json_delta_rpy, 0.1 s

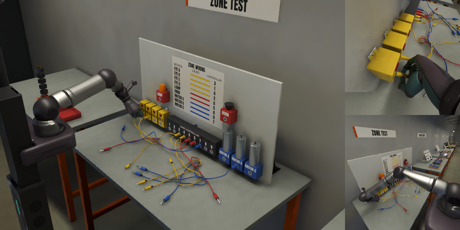R 693 198 50, 42 14 -90, -5 -98 -17, 0, tips 16 36 106, 19 56 108, 7 46 62, -10 43 56, -22 42 50. Base. Camera -443 -1529 1077, 56 70 -45, 77 -64 -2

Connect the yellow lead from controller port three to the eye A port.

{"arm": {"position": {"x": 0.8, "y": 0.0, "z": 0.1}}}
